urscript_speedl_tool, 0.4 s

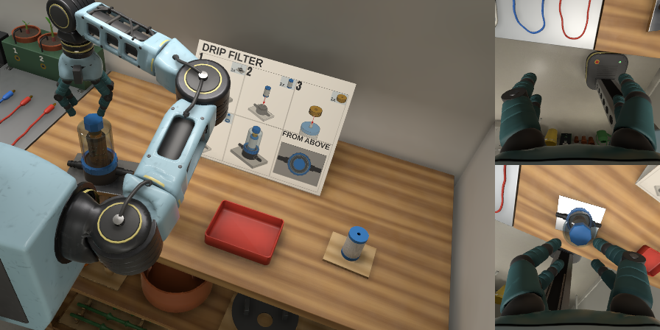R -280 654 821, 0 100 -1, 99 0 13, 44, tips 19 -30 131, 19 30 131, -19 30 131, -19 -30 131. L -614 663 753, 0 100 0, 97 0 -23, 112, tips 19 66 131, 19 -66 131, -19 -66 131, -19 66 131. Base. Camera 896, 8 69 72, 99 -11 0

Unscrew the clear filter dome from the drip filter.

speedl(in_tool([0.015, 0.005, -0.001, 0.00, 0.00, 0.19]), a=5) # right
rq_move(155) # right
set_thumb([0.000, 0.000, 0.000]) # right
set_index([0.000, 0.000, 0.000]) # right
set_middle([0.000, 0.000, 0.000]) # right
set_ring([0.000, 0.000, 0.000]) # right
speedl(in_tool([0.000, 0.000, 0.000, 0.00, 0.00, 0.00]), a=5) # left
rq_move(0) # left
set_thumb([0.000, 0.000, 0.000]) # left
set_index([0.000, 0.000, 0.000]) # left
set_middle([0.000, 0.000, 0.000]) # left
set_ring([0.000, 0.000, 0.000]) # left
set_base([0.000, 0.000, 0.000])
